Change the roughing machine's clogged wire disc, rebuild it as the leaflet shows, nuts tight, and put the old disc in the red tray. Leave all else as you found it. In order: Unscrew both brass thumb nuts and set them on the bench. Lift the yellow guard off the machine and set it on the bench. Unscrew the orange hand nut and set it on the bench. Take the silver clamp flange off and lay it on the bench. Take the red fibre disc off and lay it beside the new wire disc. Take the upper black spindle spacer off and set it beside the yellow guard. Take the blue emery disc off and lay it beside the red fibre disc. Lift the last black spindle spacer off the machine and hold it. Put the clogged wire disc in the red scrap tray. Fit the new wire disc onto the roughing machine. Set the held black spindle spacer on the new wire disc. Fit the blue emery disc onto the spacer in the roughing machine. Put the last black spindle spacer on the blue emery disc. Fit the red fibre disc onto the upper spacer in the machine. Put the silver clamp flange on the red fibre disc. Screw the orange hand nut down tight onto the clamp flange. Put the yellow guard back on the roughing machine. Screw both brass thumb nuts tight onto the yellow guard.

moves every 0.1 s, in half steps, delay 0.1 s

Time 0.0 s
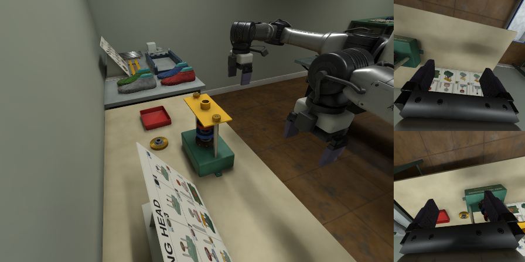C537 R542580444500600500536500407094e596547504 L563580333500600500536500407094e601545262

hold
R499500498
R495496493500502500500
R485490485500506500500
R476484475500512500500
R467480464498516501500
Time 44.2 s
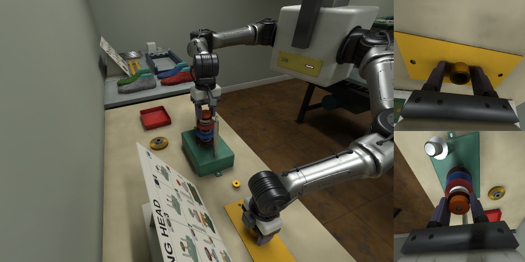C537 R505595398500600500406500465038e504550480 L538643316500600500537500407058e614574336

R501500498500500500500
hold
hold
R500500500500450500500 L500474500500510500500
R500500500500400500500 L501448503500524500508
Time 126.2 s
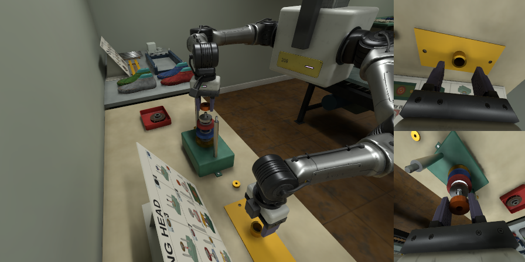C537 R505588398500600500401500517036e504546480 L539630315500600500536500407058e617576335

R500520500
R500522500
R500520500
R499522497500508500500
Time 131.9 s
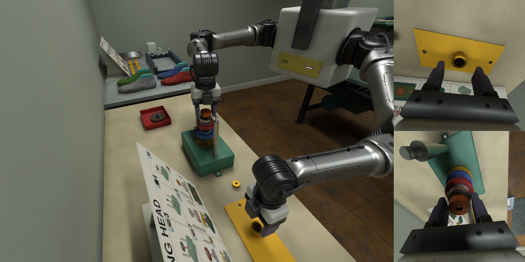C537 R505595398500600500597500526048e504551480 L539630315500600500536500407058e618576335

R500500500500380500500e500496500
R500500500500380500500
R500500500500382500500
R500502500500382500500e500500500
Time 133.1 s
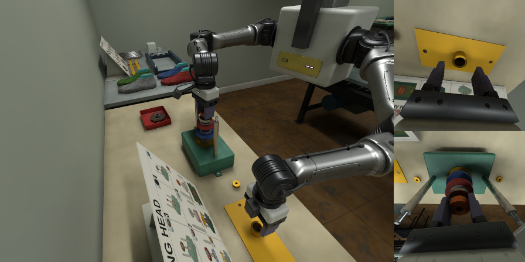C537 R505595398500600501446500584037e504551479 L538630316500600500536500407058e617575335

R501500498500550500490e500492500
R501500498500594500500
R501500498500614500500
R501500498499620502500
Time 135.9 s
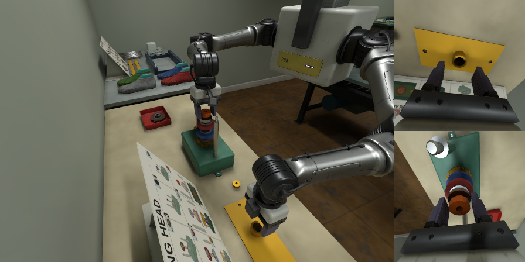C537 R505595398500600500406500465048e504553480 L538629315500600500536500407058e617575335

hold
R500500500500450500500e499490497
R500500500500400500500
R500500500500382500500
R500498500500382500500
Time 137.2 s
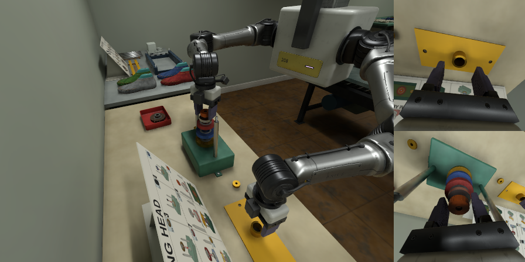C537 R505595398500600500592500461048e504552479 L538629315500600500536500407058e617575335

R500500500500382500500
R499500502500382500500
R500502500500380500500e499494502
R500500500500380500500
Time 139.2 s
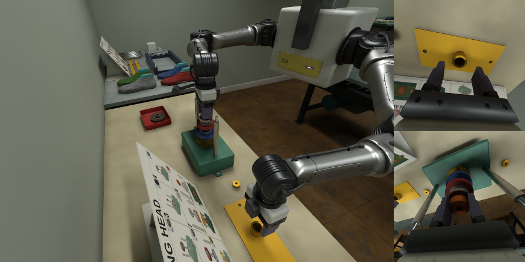C537 R505595398500600500501500600036e504550480 L538630316500600500536500407058e617576335

R501500498500620500500
R501500498500620500500
R501500498500618500500e500498500
R501500498500620500500
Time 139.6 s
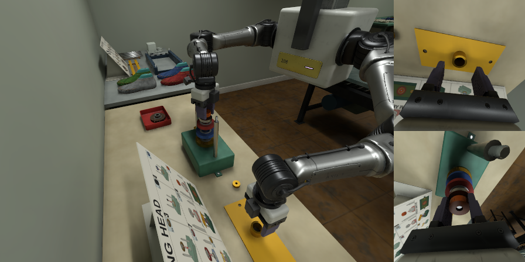C537 R505595398500600500579500562036e504550480 L538630316500600500536500407058e618576335

R501500498500620500500
R501500498500618500500
R501500498500618500500e500498500
R499500497500620500500
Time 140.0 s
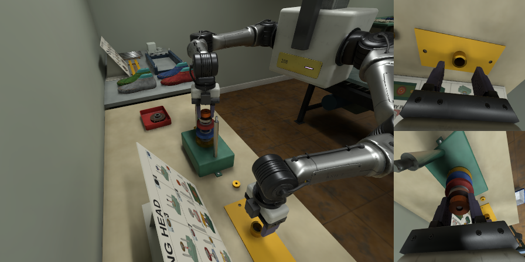C537 R505595398500600500599500488036e504551480 L538630316500600500536500407058e618576335

R499500497500620500500
R499500497500618500500
R499500497500618500500e501502498
R499500497502620501500
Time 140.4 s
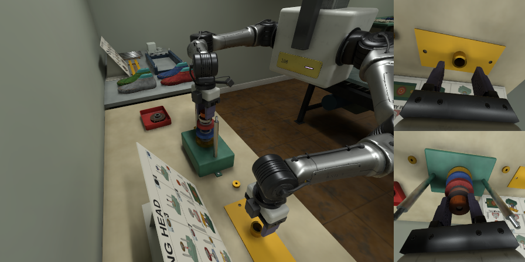C537 R505595398500600500553500415036e504552480 L539630316500600500536500407058e618576335

R499500497502620501500e501496498
R499500497502620501500
R499500497500620500500
R499500497500618500500
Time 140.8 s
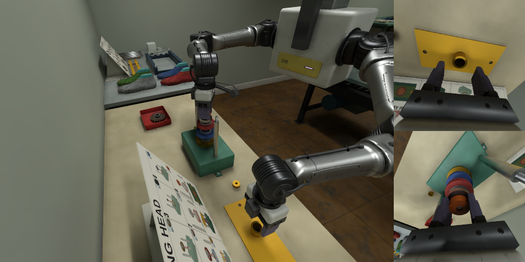C537 R505595398500600500456500410036e504552480 L539630316500600500536500407058e618576335

R501500498500618500500e501502498
R501500498500612500512
R501500498500570500500
R501500498500524500500
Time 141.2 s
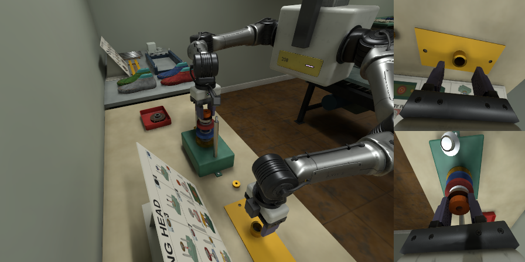C537 R505595398500600500408500461036e504553480 L538629316500600500536500407058e617575335

hold
hold
hold
R499500502500450500500
R500500500500402500500e499494502
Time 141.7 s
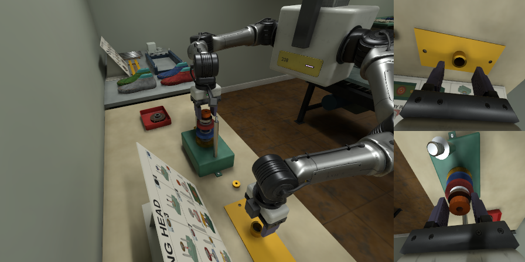C537 R505595398500600500407500464048e504553480 L538630315500600500536500407058e617575335

R500500500500384500500
R500500500500380500500
R500498500500380500500e500494500
R500500500500382500500
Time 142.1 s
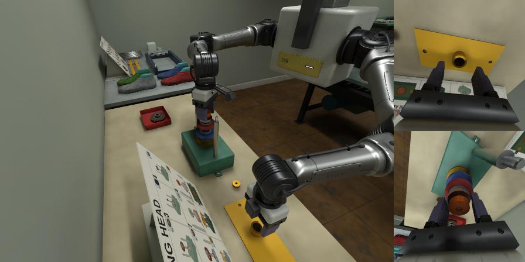C537 R505595398500600500472500404048e504552480 L538629315500600500536500407058e617575335

R498500499500382500500
R500502500502380501500e500494500
R502500501500380500500
R500498500500382500500
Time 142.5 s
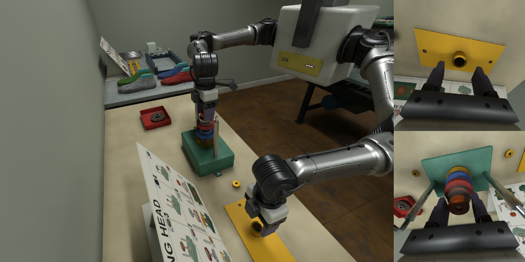C537 R505595398500600500557500418048e504551480 L539630315500600500536500407058e617576335

R498498499500382500500
R500500500500382500500e500496500
R500502500500380500500
R500500500500380500500
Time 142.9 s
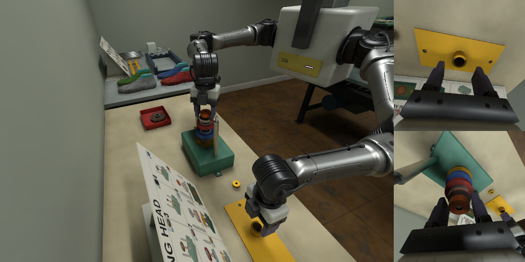C537 R505595398500600500598500482048e504551480 L538629315500600500536500407058e617575335

R500500500500382500500e500498500
R500500500500382500500
R500500500500382500500
R500500500500382500500e500496500
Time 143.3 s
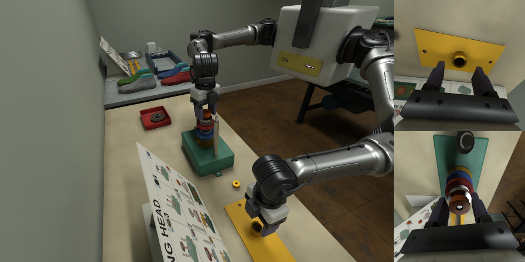C537 R505595398500600500568500574048e504551480 L538630315500600500536500407058e617575335

R500500500500382500500
R500500500500380500500
R500500500500380500500e500498500
R500500500500380500500
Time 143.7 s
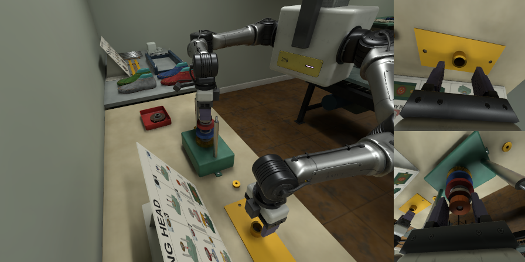C537 R505595398500600500485500599048e504551479 L538629315500600500536500407058e617575335

R500500500500382500500e500496500
R500500500500390500460
R500500500500430500460
R500500500500476500460
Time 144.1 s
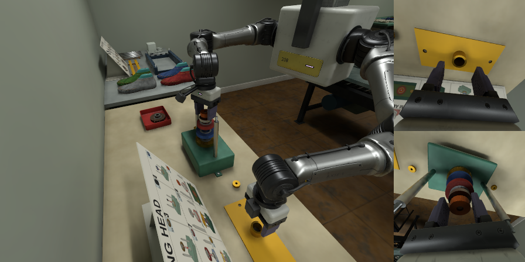C537 R505595398500600500417500556048e504550479 L538629315500600500536500407058e617575335

R500500500
hold
R500500500500500500460
R501500498500500500490
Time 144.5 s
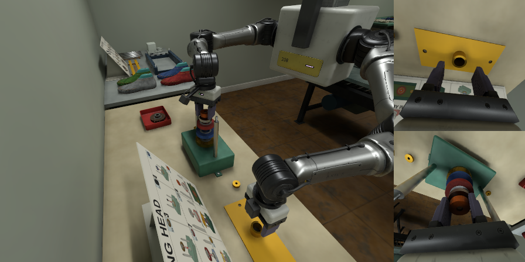C537 R505595398500600500415499553037e504550479 L538630315500600500536500407058e617575335

R501500498500500500490
R501500498498508499490
R501500498498550499500
R501500498500594500500e500496500
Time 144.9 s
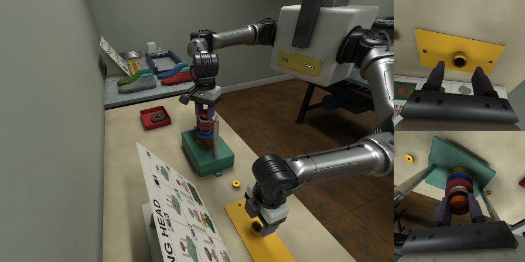C537 R505595398500600500416500554036e504550479 L538630316500600500536500407058e617575335

R501500498500614500500
R503500499500620500500
R503500499500620500500e500502500
R501500498500620500500
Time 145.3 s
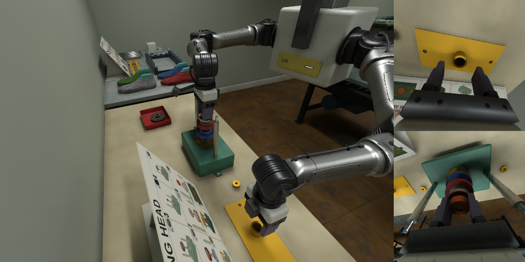C537 R505595398500600500490500600036e504551480 L538629316500600500536500407058e617575335

R501500498500620500500e500496500
R502500497500618500500
R502500497500618500500
R502500497500620500500
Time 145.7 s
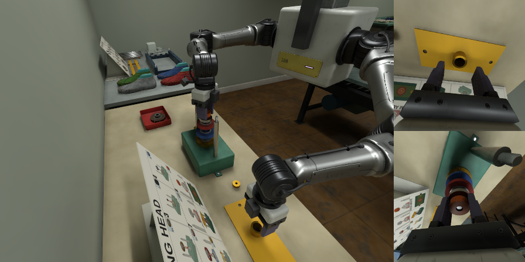C537 R505595398500600500571500570036e504551480 L538630316500600500536500407058e617576335

R502500497500620500500e501502498
R502500497500620500500
R500500496500620500500e501500498
R500500496500620500500
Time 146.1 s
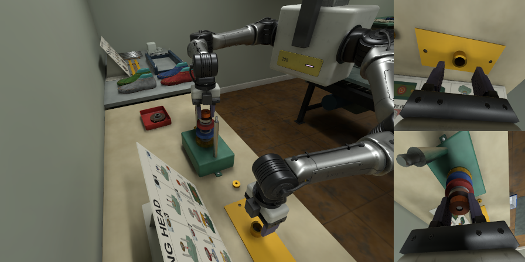C537 R505595398500600500600500499036e504551480 L538629316500600500536500407058e617575335

R500500496500620500500e501500498
R499500497500620500500
R499500497500618500500
R499500497500620500500e500498496
